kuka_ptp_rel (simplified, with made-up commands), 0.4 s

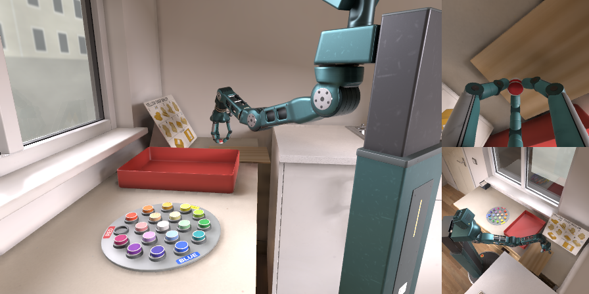R joints 3 65 49 -8 -75 -169, 727 -47 888, 1 0 -100, -97 25 -1, 25, tips 0 -21 152, 19 11 152, -17 10 152. Torso joints 518. Base. Camera -394 735 1239, 79 -55 -27, -58 -82 -1

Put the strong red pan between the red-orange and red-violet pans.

PTP_REL {A1 -6.80, A2 -5.14, A3 20.64, A4 -1.87, A5 -15.48, A6 0.28}
GRIP(10.1)
SET_thumb({thumb_x 0.0, thumb_y 2.4, thumb_z -1.2})
SET_index({index_x -3.1, index_y -2.1, index_z -1.7})
SET_middle({middle_x 3.2, middle_y -1.4, middle_z -1.7})
